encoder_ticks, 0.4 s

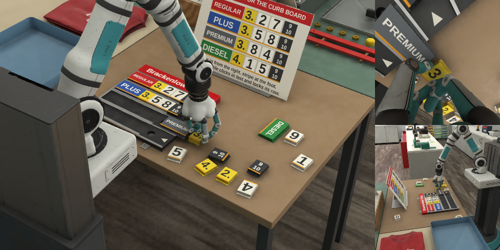R joints 19 25 129 0 22 76, 450 -131 37, 5 -2 -100, -9 -100 1, 40, tips 0 -29 148, -20 7 93, 15 23 148, -15 23 149, 13 4 121. Torso joints 665. Base. Camera -823 -895 1280, 65 42 -63, 54 -84 0
2259,2332,3518,2047,2304,2918,40,0,-29,148,-20,7,93,15,23,148,-15,23,149,13,4,121,665,0,0,2048

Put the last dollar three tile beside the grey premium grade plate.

2190,2323,3535,2037,2295,2997,25,0,-6,136,-20,6,93,10,8,142,-9,5,141,14,5,119,665,0,0,2048
